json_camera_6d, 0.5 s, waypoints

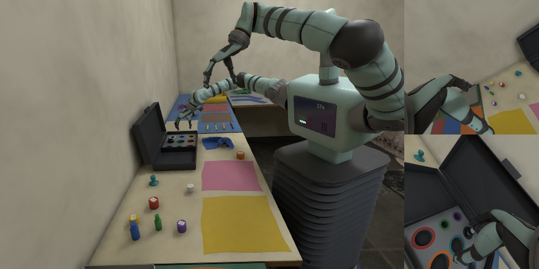R -107 -41 1260, 4 92 38, -98 12 -18, 60, tips 13 3 105, 18 75 106, 4 75 106. L 58 -159 649, 5 93 38, 92 -19 35, 81, tips 13 10 103, 18 -89 104, 3 -90 105. Base. Camera 548, -4 -93 -38
{"right": {"position": [-0.107, -0.041, 1.260], "rotation": [0.207, 0.365, -0.908, -0.978, 0.115, -0.176], "gripper": 0.060, "thumb": [0.013, 0.003, 0.105], "index": [0.018, 0.075, 0.106], "middle": [0.004, 0.075, 0.106]}, "left": {"position": [0.058, -0.159, 0.649], "rotation": [-0.394, -0.329, 0.858, 0.918, -0.189, 0.349], "gripper": 0.081, "thumb": [0.013, 0.010, 0.103], "index": [0.018, -0.089, 0.104], "middle": [0.003, -0.090, 0.105]}, "base": [0.000, 0.000, 0.000]}

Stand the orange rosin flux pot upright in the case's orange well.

{"right": {"position": [-0.011, -0.030, 1.224], "rotation": [0.714, 0.230, -0.661, -0.699, 0.290, -0.654], "gripper": 0.060, "thumb": [0.013, 0.003, 0.105], "index": [0.017, 0.076, 0.105], "middle": [0.004, 0.075, 0.106]}, "left": {"position": [0.058, -0.160, 0.649], "rotation": [-0.394, -0.330, 0.858, 0.918, -0.187, 0.350], "gripper": 0.081, "thumb": [0.013, 0.010, 0.103], "index": [0.018, -0.089, 0.104], "middle": [0.003, -0.090, 0.105]}, "base": [0.000, 0.000, 0.000]}
